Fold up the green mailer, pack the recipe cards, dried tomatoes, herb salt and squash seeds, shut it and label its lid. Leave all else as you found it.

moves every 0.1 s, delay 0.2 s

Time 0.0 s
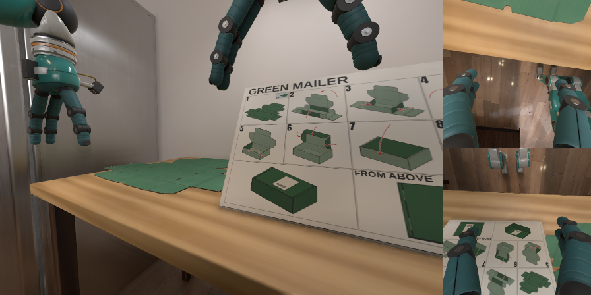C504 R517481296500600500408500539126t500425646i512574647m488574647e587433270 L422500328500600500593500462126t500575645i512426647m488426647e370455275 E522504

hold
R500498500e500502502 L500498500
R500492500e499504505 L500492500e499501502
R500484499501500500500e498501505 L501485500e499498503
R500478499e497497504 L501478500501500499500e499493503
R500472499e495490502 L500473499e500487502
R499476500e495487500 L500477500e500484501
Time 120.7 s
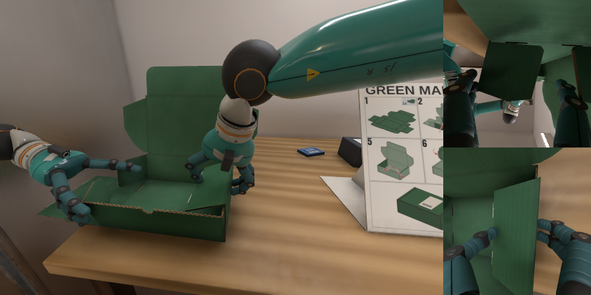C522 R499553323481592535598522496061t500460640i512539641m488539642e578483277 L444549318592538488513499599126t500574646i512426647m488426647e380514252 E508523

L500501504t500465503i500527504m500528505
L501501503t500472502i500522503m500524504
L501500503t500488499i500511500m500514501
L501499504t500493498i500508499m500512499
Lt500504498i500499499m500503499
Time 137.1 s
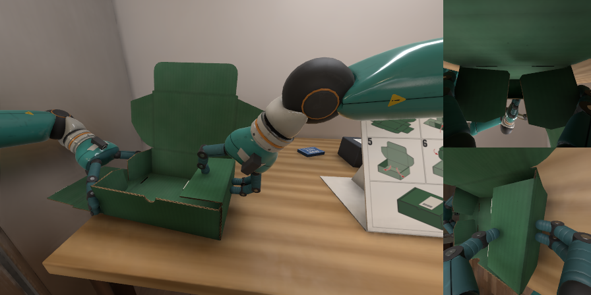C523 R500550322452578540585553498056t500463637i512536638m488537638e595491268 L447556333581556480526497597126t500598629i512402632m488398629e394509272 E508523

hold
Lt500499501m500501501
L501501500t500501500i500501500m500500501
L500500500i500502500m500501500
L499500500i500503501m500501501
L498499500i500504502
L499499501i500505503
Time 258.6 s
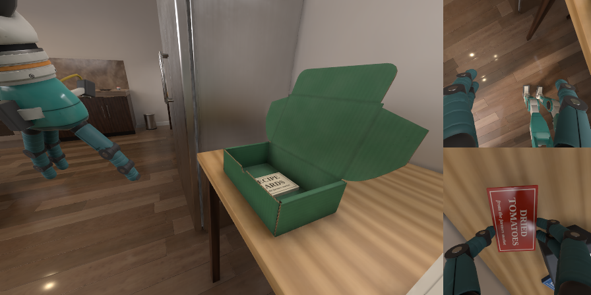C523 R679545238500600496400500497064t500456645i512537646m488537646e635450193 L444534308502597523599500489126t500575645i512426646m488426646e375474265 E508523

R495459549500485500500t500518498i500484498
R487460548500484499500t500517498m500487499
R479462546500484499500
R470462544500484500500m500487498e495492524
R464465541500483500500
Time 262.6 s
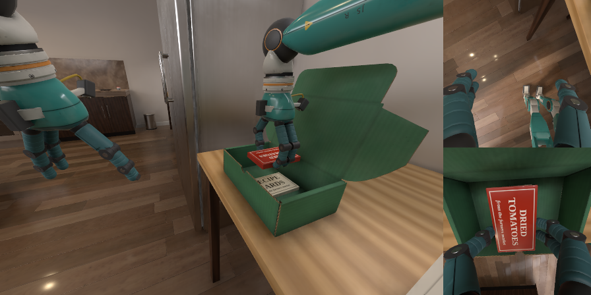C522 R532544338504600501536499407064t500456645i512537647m488537647e574471279 L444534308503597523599500489126t500575645i512426646m488426646e375474265 E508523

R501530500
R500522500
R500515500
R500511500
R500506500
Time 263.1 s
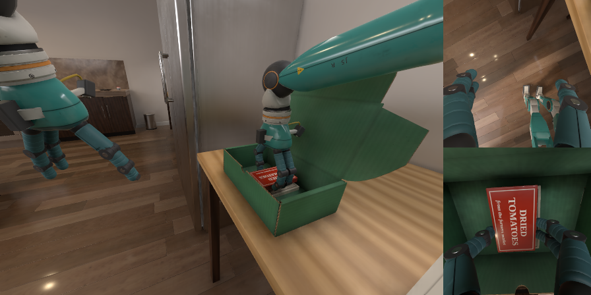C523 R533559339504600501536499407064t500456645i512537647m488537647e571480278 L444534308503597523599500489126t500575645i512426646m488426646e375474265 E508523

Rt500513499i500489498m500491499
Rt500504500i500496500m500497500
Rt500499500i500501500m500501500
Rt500498500i500502500m500502500
Rt500497500i500504500m500504500
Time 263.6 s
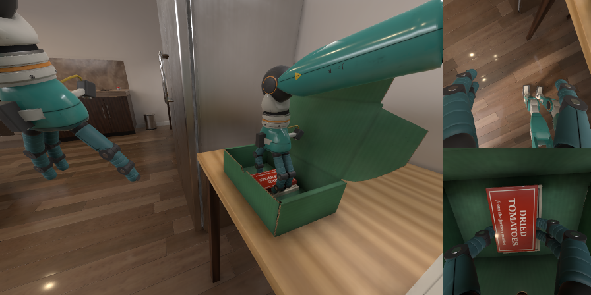C522 R533561339504600500536499407065t500455645i512537646m488537646e570482278 L444535308503597523599500489126t500575645i512426646m488426646e375474265 E508523

Rt500497500i500505501m500505501
Rt500491500i500516500m500515501
Rt500493500i500518500m500517501
R501504499t500497500i500519500m500519501
Rt500502500i500508500m500517500
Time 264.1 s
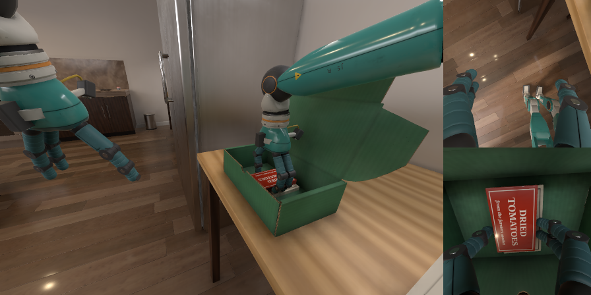C522 R533561339504600500536499407078t500448645i512543647m488541646e570481278 L444534308503597523599500489126t500575645i512426646m488426646e375474265 E508523

Ri500499500m500503500
Ri500495500m500496500
Rm500493500
hold
hold
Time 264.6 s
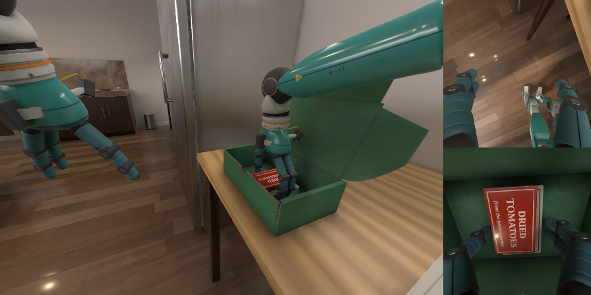C522 R533562339504600501536499407089t500448645i512553646m488555647e570482278 L444534308503597523599500489126t500575645i512426646m488426646e375474265 E508523

R499493501
R498485502
R497477502
R498474500
R498471499
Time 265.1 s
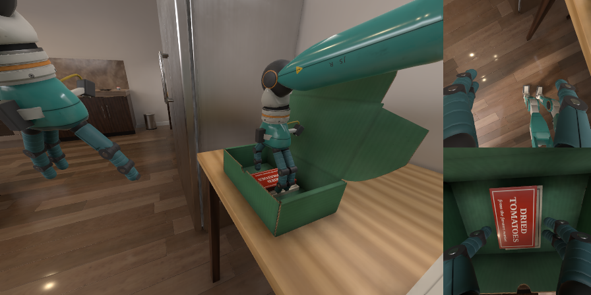C523 R533557340504600501536500407087t500448645i512552646m488551646e570480279 L444534308503597523599500489126t500575645i512426646m488426646e375474265 E508523

R497470498t500502500i500496500m500496500
R493465493t500503500
R489461486t500503500e507472499
R488453482500502500500i500497500m500497500
R490445479500505500500t500508500i500493500m500493500
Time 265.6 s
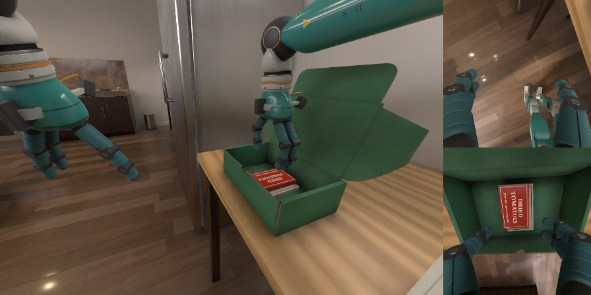C523 R530539337504600501536500407082t500450645i512549646m488548646e573470279 L444534308503597523599500489126t500575645i512426646m488426646e375474265 E508523

R495440478499508500500t500501500i500498500m500498500
R502440479499510500500i500501500m500502500
R512442481499511500500
R523443483499512500500m500503500
R536450486499514500500
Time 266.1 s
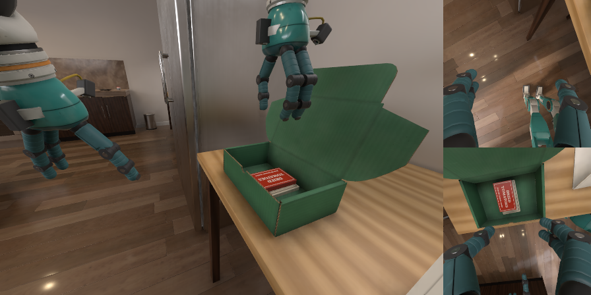C523 R528509326504600501524500403076t500453645i512546646m488546646e579452275 L444534308503597523599500489126t500575645i512426646m488426646e375474265 E508523

R545459489499514500500
R554468492499514500500
R560477496500514500500
R562488498500513500500
R564496499499512499500
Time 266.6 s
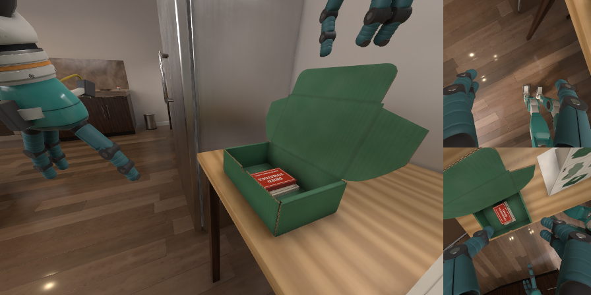C523 R551485320504600500498500400078t500452645i512547646m488547646e594439265 L444534308503597523599500489126t500575645i512426646m488426646e375474265 E508523

R565503501499512499500
R564509502500512500500
R562515502500511500500e521506481
R562520501500511499500
R560524500500511499500
